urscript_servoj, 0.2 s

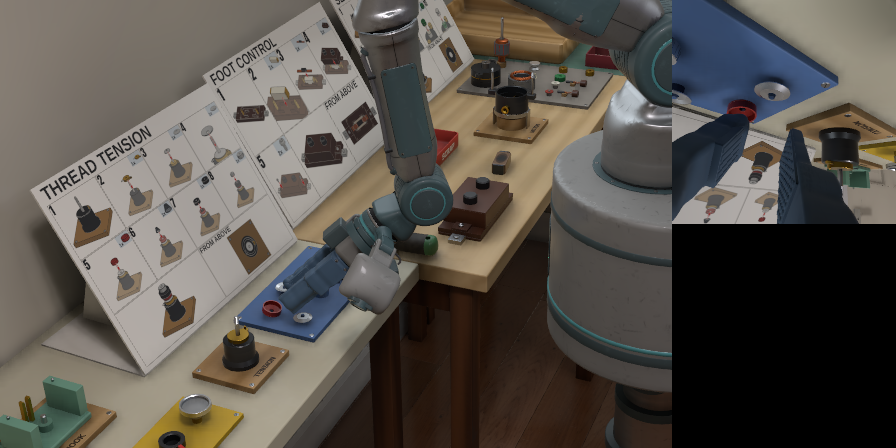R joints -37 55 134 0 -61 10, 454 317 56, 63 47 -62, -50 85 13, 30. Torso joints 262. Camera -345 1442 915, 47 -74 -47, -86 -51 -5
servoj([-0.6447, 0.9625, 2.3464, 0.0068, -1.0713, 0.1676])
rq_move(171)
set_torso([0.262])

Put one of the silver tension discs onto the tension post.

servoj([-0.5949, 1.0016, 2.3470, -0.0961, -1.1221, 0.1224])
